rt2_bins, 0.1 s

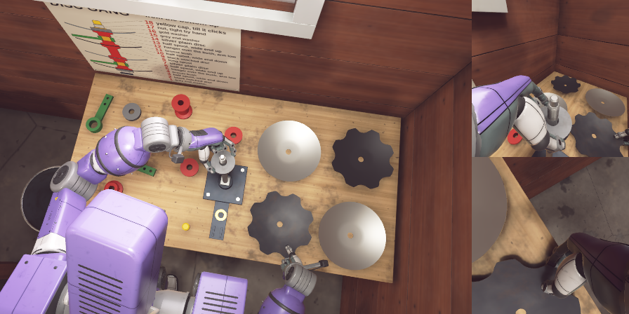R 272 -375 25, 69 29 -66, -61 -26 -75, 13, tips 15 32 124, 24 61 125, 6 58 124, -10 40 66. L 476 -124 309, -37 -43 -82, -77 64 1, 39, tips 15 -9 125, 16 -81 125, 6 -45 63, -10 -43 56. Base. Camera 220 -202 1349, 25 4 -97, 17 -99 0

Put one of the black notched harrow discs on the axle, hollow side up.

0 131 130 129 132 122 128 196 128 128 128 128 128 128 128 129 128 128 128 128 128 128 110 128 128 128 190 128 128 128 128 128 128 128 128 128 128 128 128 128 128 128
